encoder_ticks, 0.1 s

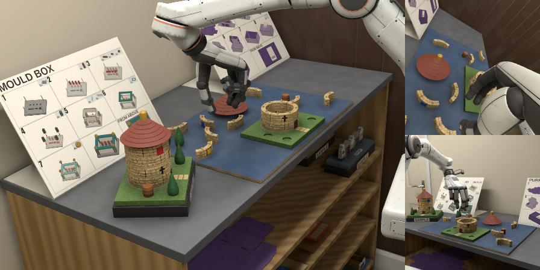R joints -12 36 68 -74 130 87, 638 10 112, -2 -1 -100, -53 -84 2, 44, tips 21 33 177, 34 99 179, 9 99 178, -14 57 94, -30 56 84. Torso joints 430. Base. Camera 31 1316 708, 41 -80 -43, -90 -43 -6
1909,2459,2819,1208,3530,3042,44,21,33,177,34,99,179,9,99,178,-14,57,94,-30,56,84,430,0,0,2048

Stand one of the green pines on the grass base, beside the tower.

1874,2548,2676,1170,3545,2949,45,21,34,177,34,99,178,9,100,179,-14,57,94,-30,55,84,430,0,0,2048
